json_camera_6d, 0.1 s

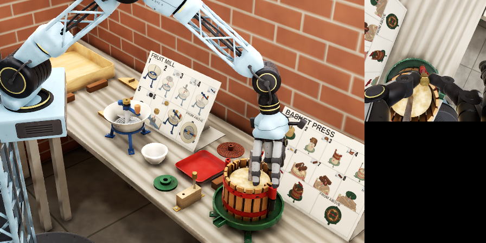R 286 129 1572, 19 91 38, -48 42 -77, 11, tips 0 -20 175, 30 100 174, 0 15 177, -30 97 176. Base. Camera 1218, 0 -85 -53
{"arm": {"position": [0.286, 0.129, 1.572], "rotation": [0.856, 0.039, -0.515, -0.482, 0.419, -0.770], "gripper": 0.011, "thumb": [0.000, -0.020, 0.175], "index": [0.030, 0.100, 0.174], "middle": [0.000, 0.015, 0.177], "ring": [-0.030, 0.097, 0.176]}, "base": [0.000, 0.000, 0.000]}

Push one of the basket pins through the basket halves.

{"arm": {"position": [0.286, 0.143, 1.581], "rotation": [0.856, 0.037, -0.516, -0.482, 0.419, -0.769], "gripper": 0.000, "thumb": [0.000, -0.001, 0.167], "index": [0.030, 0.100, 0.175], "middle": [0.000, -0.015, 0.162], "ring": [-0.030, 0.097, 0.176]}, "base": [0.000, 0.000, 0.000]}
